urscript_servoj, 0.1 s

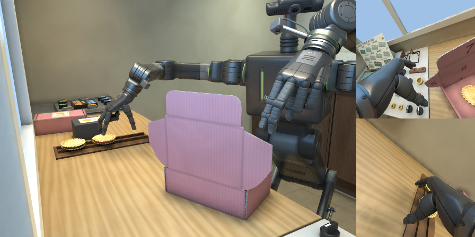R joints 102 80 -95 108 61 -70 58, 491 -448 931, 0 0 -100, 91 -42 0, 96, tips 15 -11 123, 24 105 125, 6 105 125, -10 40 66, -21 39 60. L joints 99 43 -67 92 70 -80 51, 599 187 1083, 7 -20 -98, -100 -2 -7, 96, tips 15 12 123, 24 -106 124, 7 -106 126, -10 -40 67, -22 -39 60. Torso joints 235. Base. Camera 1127 376 1223, -74 -62 -24, -64 77 -3
servoj([1.7841, 1.3963, -1.6537, 1.8886, 1.0678, -1.2235, 1.0162]) # right
rq_move(0) # right
set_thumb([0.015, -0.011, 0.123]) # right
set_index([0.024, 0.105, 0.125]) # right
set_middle([0.006, 0.105, 0.125]) # right
set_ring([-0.010, 0.040, 0.066]) # right
set_little([-0.021, 0.039, 0.060]) # right
servoj([1.7286, 0.7577, -1.1751, 1.5978, 1.2133, -1.3941, 0.8927]) # left
rq_move(0) # left
set_thumb([0.015, 0.012, 0.123]) # left
set_index([0.024, -0.106, 0.124]) # left
set_middle([0.007, -0.106, 0.126]) # left
set_ring([-0.010, -0.040, 0.067]) # left
set_little([-0.022, -0.039, 0.060]) # left
set_torso([0.235])
set_base([0.000, 0.000, 0.0000])

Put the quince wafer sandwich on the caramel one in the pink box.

servoj([1.7615, 1.4691, -1.6329, 1.7805, 1.1213, -1.1336, 0.8261]) # right
set_middle([0.006, 0.104, 0.126]) # right
set_ring([-0.010, 0.041, 0.066]) # right
set_little([-0.022, 0.039, 0.060]) # right
rq_move(1) # left
set_index([0.024, -0.105, 0.125]) # left
set_middle([0.006, -0.106, 0.126]) # left
set_ring([-0.010, -0.041, 0.066]) # left
set_little([-0.021, -0.038, 0.060]) # left
set_base([0.000, 0.000, -0.0001])
